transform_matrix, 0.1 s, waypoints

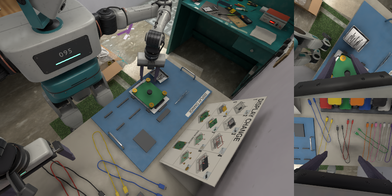R 460 -241 1059, 0 0 -100, 0 -100 0, 128. L 300 309 931, 0 0 -100, 65 76 0, 63. Base. Camera 661 -81 1598, -35 39 -85, 65 76 8
right matrix: 1.000 0.000 0.000 0.460 0.000 -1.000 0.001 -0.241 0.000 -0.001 -1.000 1.059; gripper: 0.128
left matrix: -0.759 0.651 -0.001 0.300 0.651 0.759 -0.003 0.309 -0.001 -0.003 -1.000 0.931; gripper: 0.063
base: 0.000 0.000 0.000

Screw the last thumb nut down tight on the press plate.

left matrix: -0.768 0.641 0.000 0.296 0.641 0.768 0.002 0.312 0.001 0.002 -1.000 0.940; gripper: 0.070
